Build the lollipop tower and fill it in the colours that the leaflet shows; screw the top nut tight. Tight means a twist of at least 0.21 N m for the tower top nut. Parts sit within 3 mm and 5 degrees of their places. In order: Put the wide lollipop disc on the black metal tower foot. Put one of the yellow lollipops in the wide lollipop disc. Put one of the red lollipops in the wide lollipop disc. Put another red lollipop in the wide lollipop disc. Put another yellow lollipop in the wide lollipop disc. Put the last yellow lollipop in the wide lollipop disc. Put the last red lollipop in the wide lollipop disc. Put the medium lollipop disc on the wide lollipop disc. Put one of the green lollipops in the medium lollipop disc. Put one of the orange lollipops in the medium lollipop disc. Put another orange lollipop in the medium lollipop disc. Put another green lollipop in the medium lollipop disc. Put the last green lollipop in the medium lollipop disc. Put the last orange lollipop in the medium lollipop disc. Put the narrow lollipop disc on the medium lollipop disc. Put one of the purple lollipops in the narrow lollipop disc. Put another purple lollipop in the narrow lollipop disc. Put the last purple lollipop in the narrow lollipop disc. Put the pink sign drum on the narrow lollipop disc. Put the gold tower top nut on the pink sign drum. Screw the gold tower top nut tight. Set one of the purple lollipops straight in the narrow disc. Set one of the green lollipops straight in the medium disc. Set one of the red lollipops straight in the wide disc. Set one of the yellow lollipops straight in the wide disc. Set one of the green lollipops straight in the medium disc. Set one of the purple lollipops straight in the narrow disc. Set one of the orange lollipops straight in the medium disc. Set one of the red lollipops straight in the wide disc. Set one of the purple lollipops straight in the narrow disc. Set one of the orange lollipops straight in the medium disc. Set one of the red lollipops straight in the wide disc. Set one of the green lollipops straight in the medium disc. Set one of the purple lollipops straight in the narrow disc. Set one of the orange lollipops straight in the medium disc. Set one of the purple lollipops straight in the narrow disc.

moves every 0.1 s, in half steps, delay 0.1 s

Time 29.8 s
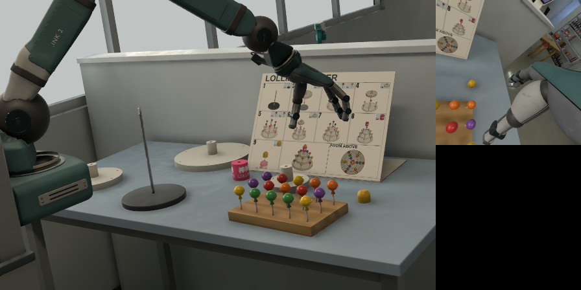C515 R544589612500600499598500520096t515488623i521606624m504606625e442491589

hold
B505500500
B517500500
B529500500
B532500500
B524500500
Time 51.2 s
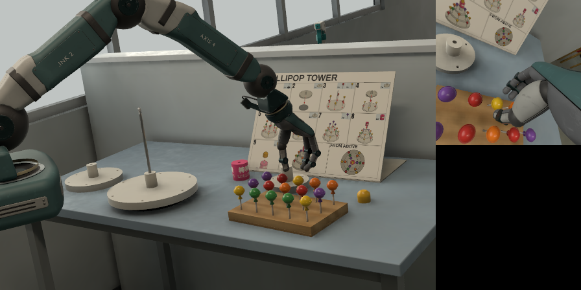C515 R531621636484598493591518538034t515522624i521571625m504571625e449512596

R502516501
R503532500
R503540500
R500536500
R500520500
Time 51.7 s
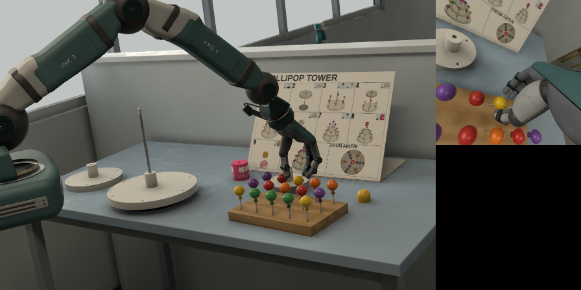C515 R531626635484598493591518538034t515522624i521571625m504571625e451516597

R500506500
hold
hold
Rt500504500i500495500m500495500
hold
Rt500504500m500495500
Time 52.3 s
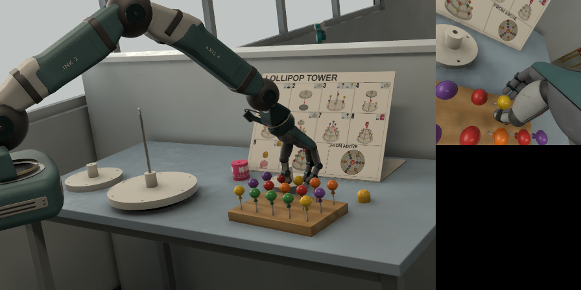C515 R531629636484598493591518538031t516524624i521569625m504569625e452517597

Rt500504500i500495500m500495500
Ri500495500m500495500
Rt499503500i500495500m500495500
Rt499504500i500495500m500494500
Rt500499500i500495500m500494500
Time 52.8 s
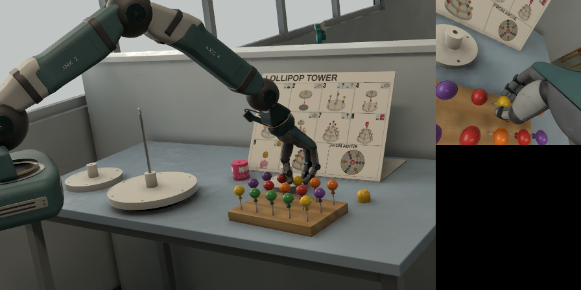C515 R531629636484598493591518538019t515528624i521563625m504562626e452517597

Rt500502499i500498499m501499499
Rt501507498i500497498m501499498
R498498499t501510497i500497498
R500482500t500509498i500496499m500498499
R500462500m500497499
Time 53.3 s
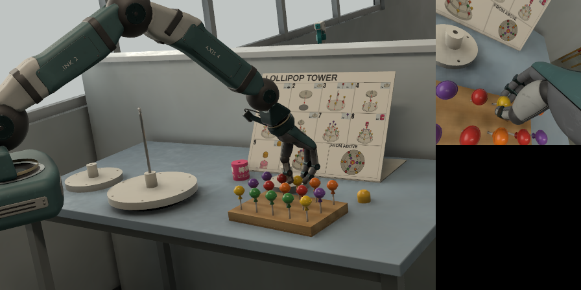C515 R531629635484598493591518538017t516529624i521561625m504561625e452517597

R495434503500498500500t500507499
R487412510500496500500
R472410523500494500500
R455424540500490500500
R432450560499484502500
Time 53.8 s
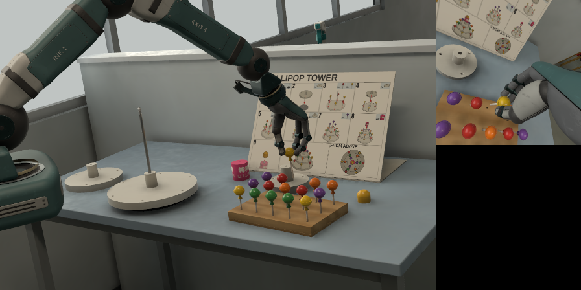C515 R527609639485599493589517542017t515529624i521561625m504561625e444507596

R416476573499482502500
R407496581500480500500
R404506584500478500500
R402510587499476502500
R402512587499476502500
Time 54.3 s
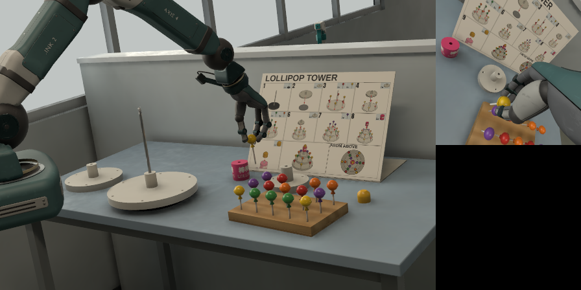C515 R504605659486599490580517558017t515529624i521561625m504561625e433498602

R402512587500478500500
R402510587502476501500
R400510586500476500500
R400512586500476500500
R399510587502476501500
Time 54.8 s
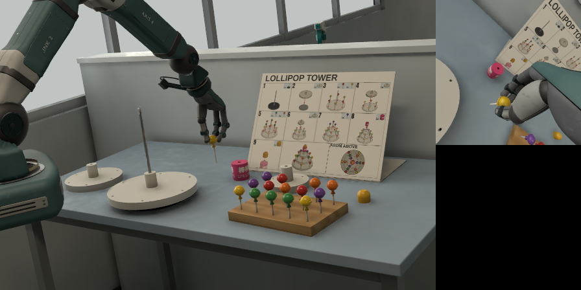C515 R479608682489598486565517574017t515529624i521561625m504561625e423498611

R400510586502476501500
R400510586500476500500
R400510586500478500500
R404510581502480501500
R413510573502482501500
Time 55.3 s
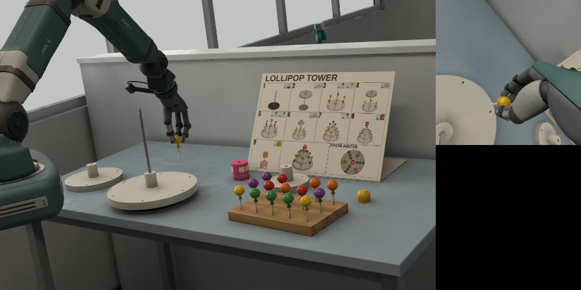C515 R454611704492598484547518587017t515529624i521561625m504561625e414501622

R433514556500486500500
R452524538500490500500
R475530520
R491530508503498500500t502507498
R497520500
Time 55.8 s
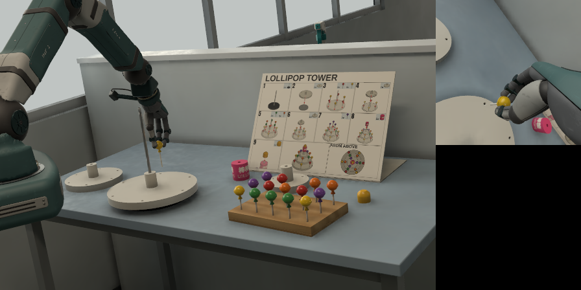C515 R441617715493598484538518591017t515529624i521561625m504561625e410507631

R498508499
hold
hold
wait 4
R502498501t499507498
hold
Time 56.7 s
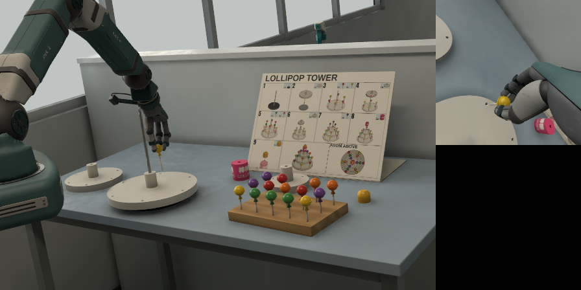C515 R441619715494599484538517591017t517529624i521561625m504561625e410508631

R501500498
hold
R499502502497498500500
R495504503494494500500
R492506506492494501500
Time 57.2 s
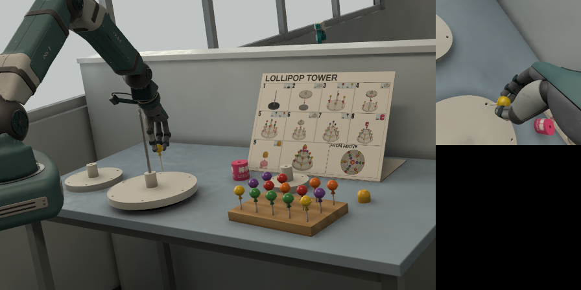C515 R441619716494598483537518591017t516529624i521561625m504561625e410509632

R492506506492494501500
R493506505494494500500
hold
hold
hold
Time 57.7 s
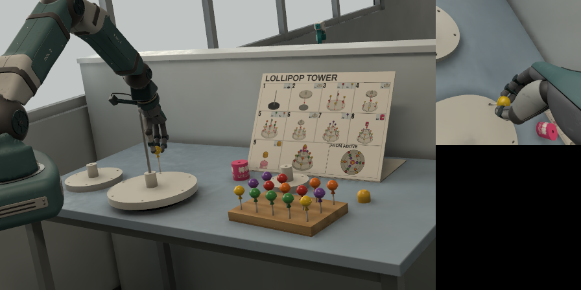C515 R439620717494597478533523592017t516529624i521561625m504561625e410511634

R500504500
R500508500500498500500
R500512500
R500514500
R500514500
R499512502
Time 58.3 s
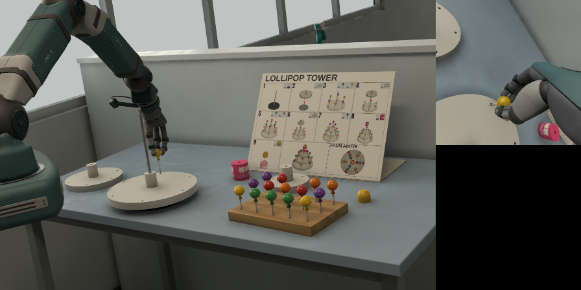C515 R439623717495597478532523592017t516529624i521561625m504561625e410513635

R499508502
R499504502
hold
R500502500
R500502500
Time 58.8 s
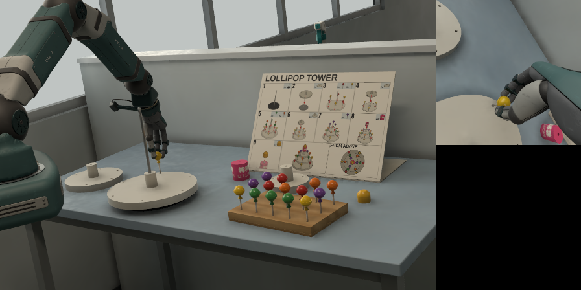C515 R439625717495597478532523592017t516529624i521561625m504561625e410514635

R500502500
hold
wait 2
Rt500504499i500497499m500499500
Rt501500500i500499500m500499500
Rt500498500i500502500m500502500
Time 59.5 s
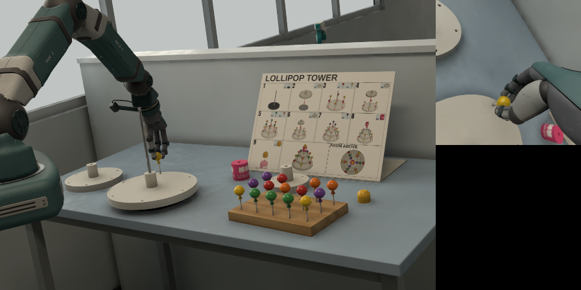C515 R439625717495597478532523592017t516529624i521561625m504561625e410514636

Rt500496500i500505500m500504500
Rt499493500i500510500m500511500
hold
Rt499498500i500505500m500506500
hold
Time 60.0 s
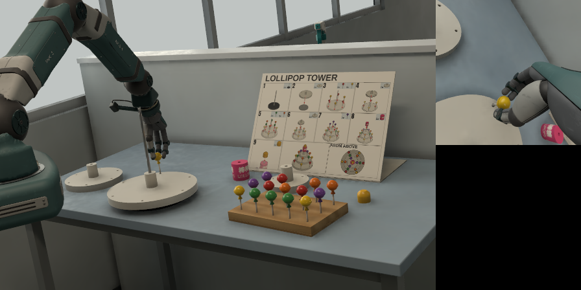C515 R439625717495597478532523592032t516522624i522570626m504570625e410514636

R500490500
R500474500
R503452497
R511428491500502500500
R525422480500506500500
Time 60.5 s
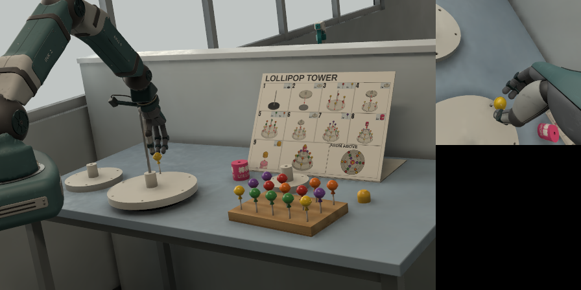C515 R439620717495597478532523592034t515523624i522571625m504571625e409511634

R543432463503510500500
R563456446504516498500
R583478429504520498500
R593494419505524497500
R596500416507524498500
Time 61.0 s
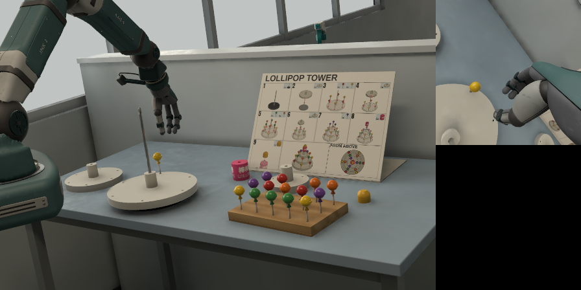C515 R452605706493598482543520588033t515523624i522571625m504571625e412500623

R597504415505526497500
R598508413505526497500
R598512413507524495500
R597514415505524494500
R597518415504524495500
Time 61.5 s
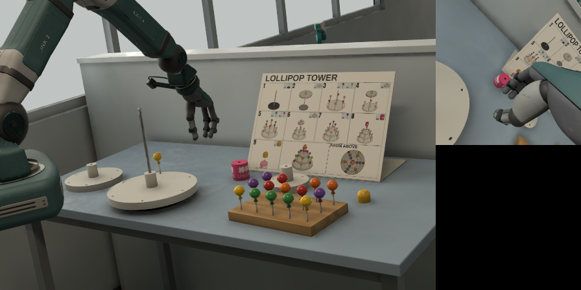C515 R477607683493599490563513577033t515523624i522571625m504571625e421496612

R597524415504526495500
R599526416505526494500
R596530416505524494500
R594532415505524494500
R592532418505522494500
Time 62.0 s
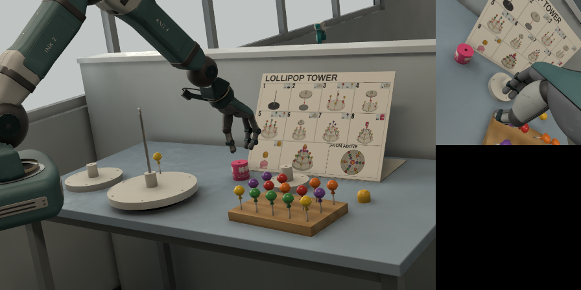C515 R502613662495600496580506560033t515523624i522571625m504571625e432499605

R582528426504520493500
R566524438502516494500
R548528457501510496500
R526536475500506497500
R511542491
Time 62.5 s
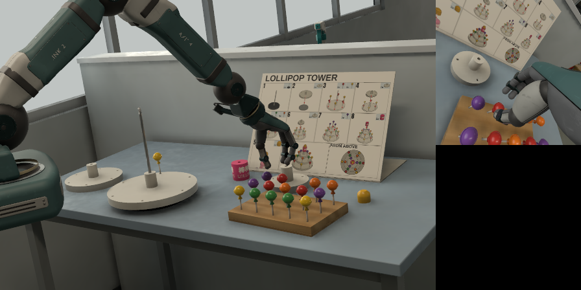C515 R522622644499600499589501546033t515523624i522571625m504571625e443507599

R502540494
R500528497
hold
R500502500
hold
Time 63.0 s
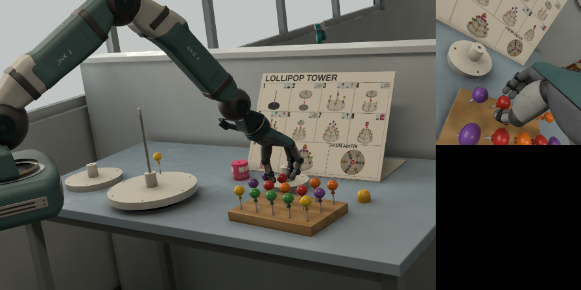C515 R522629643500600500589501546033t515523624i522571625m504571625e446511600

hold
Rt500504500i500495500m500495500
hold
Rt500504500i500495500m500495500
Rt500503500i500495500m500494500
Rt500503500i500495500m500495500
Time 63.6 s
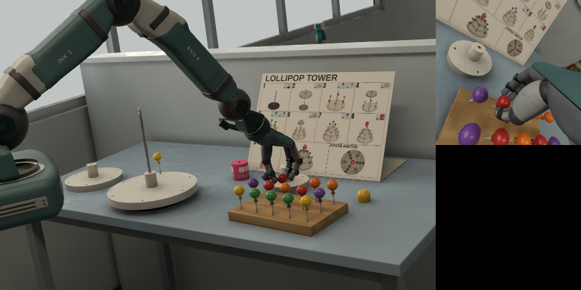C515 R522629643500600500589500546024t515527624i522566625m504566625e446511600

Rt500503500i500495500m500494500
Rt500499500i500494500m500494500
Rt500501500i499498500m500499500
Rt500506499i499497499m500499499
Rt501511498i499497498
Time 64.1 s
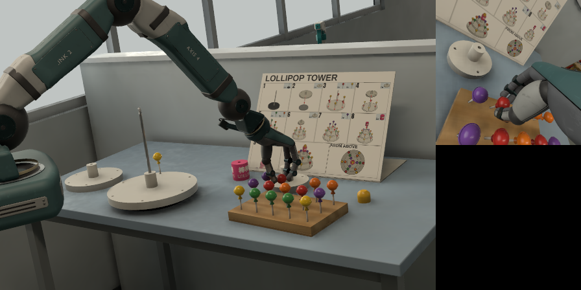C515 R522629643500600500589500546020t515526625i521561626m504561626e446511600

R500492500t501510498
R500474500t501510498i500494498m500496499
R499448502500500500500t500508498
R498420506
R492404519500496500500
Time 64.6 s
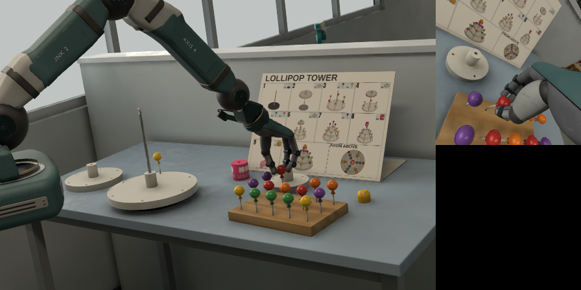C515 R522621644500600500589500546018t515528624i521561625m504561626e444507599

R482398537500492500500
R469412560500488500500
R458436583500484500500
R451462600500480500500
R446486609499480502500
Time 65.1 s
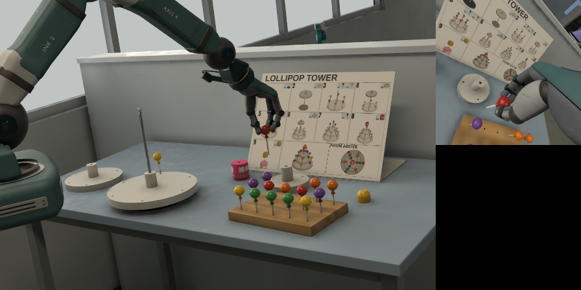C515 R515599659500600500584500555018t515528624i521561625m504561626e433497599

R442502614499478502500
R439508614500478500500
R432510610503480500500
R424510604503480500500
R414510594500478500500
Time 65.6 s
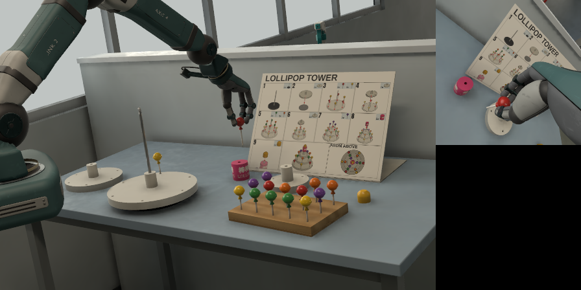C515 R499600688500600500571501570018t515528624i521561625m504561626e428501611

R401510581500478500500
R392510568503480500500
R385510551503480500500
R378510535500480500500
R374510521500480500500
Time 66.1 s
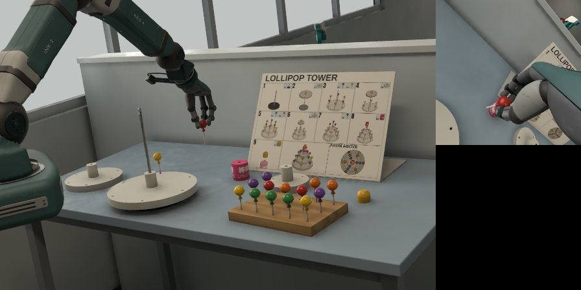C515 R472603706500600500556500583018t515528624i521561625m504561626e419501619

R373510510500480500500
R372510498499480502500
R372508493499480502500
R372508490502480501500
R376510491502480501500
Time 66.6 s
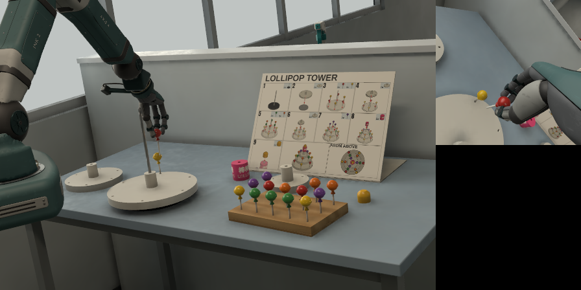C515 R439605707501600500539500592018t515528624i521561625m504561626e406495619

R386514492499480502500
R407526494499484502500
R433544495499488502500
R462552499
R482546500
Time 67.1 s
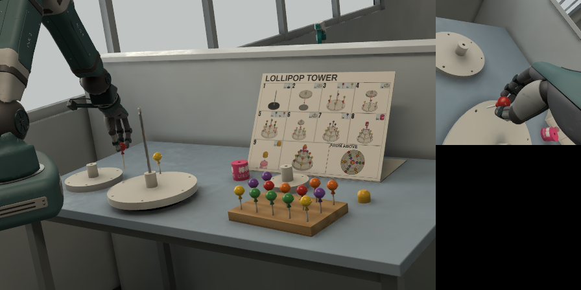C515 R415613705500600500525500597018t515528624i521561625m504561626e397493620

R493532499
hold
hold
hold
hold
R499500502498494496500
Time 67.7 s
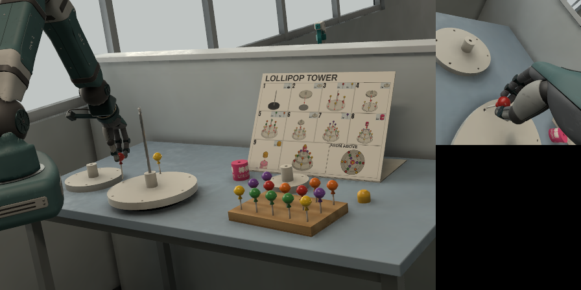C515 R414619705500600500525500597018t515528624i521561625m504561626e397496624

R497502503495488493500
R496502505494484492500
R495504503494484492500
R495502503494486492500i500496499
R495502503495488493500
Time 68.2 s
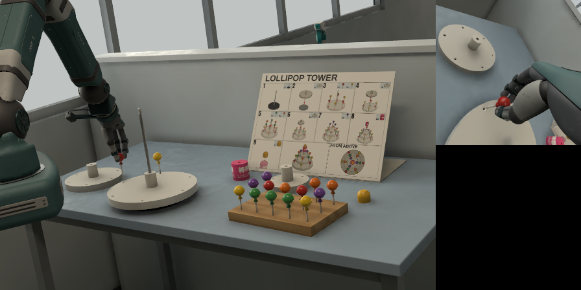C515 R413619706506600496515503599018t515528624i521561625m504561626e397497625

R497502500495492496500
hold
R500500500500500500500
hold
hold
R500502500502502501500
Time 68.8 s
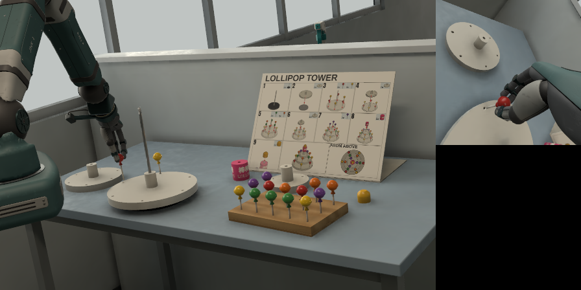C515 R413620706509599494509506599018t515528624i522561625m504561626e397497626

R500504500500504503500
R500508500
R502510501
R502510501
R500508500
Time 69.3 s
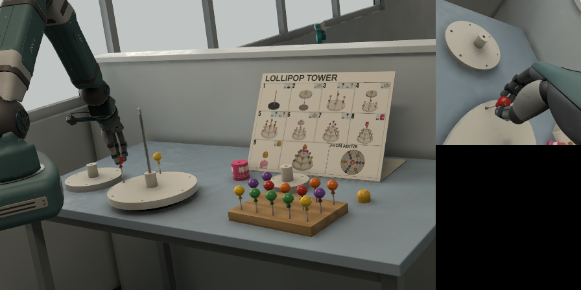C515 R413621706508599493511506599018t515528624i522561625m504561626e397498627

hold
hold
hold
R501506498504498498500
R501510498505498497500
R498510499
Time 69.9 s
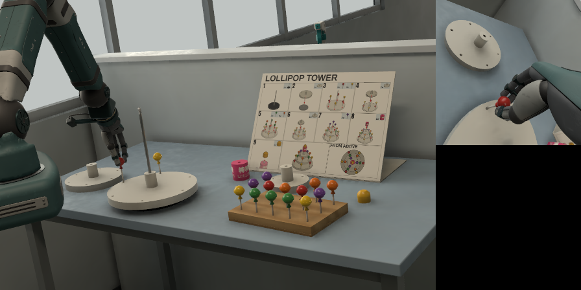C515 R413623706509599494510505599018t515528624i522561625m504561626e397499627

R498508499
R497506500500498500500
hold
R498502499
hold
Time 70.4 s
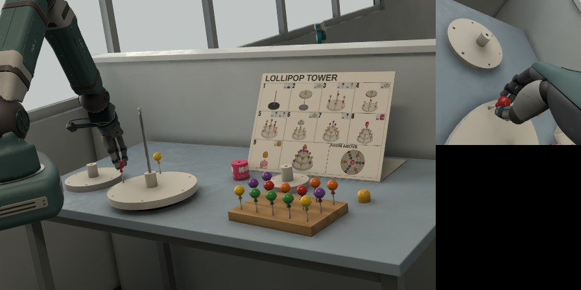C515 R412625706509599496509504600018t515528624i522561625m504561626e397500628

R500502500
hold
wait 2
R500502500
hold
Rt499509498m501496498
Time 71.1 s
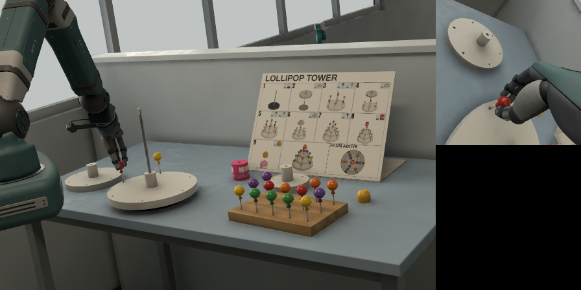C515 R412625706509599496509503600018t515528624i522561625m504561626e397501629

hold
hold
Rt500504499i500498499m500498499
Rt501500500i500501500m499500500
Rt501498500i500502500m499502500
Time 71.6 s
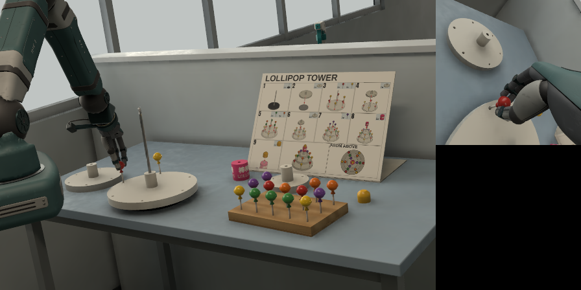C515 R412625706509599496509503600019t515528624i522562625m504562626e397501629

Rt500496500i500504500m500504500
Rt500492500i500510500m500511500
Rt500494500i500508500m500509500
Rt500498500m500506500
Ri499501500
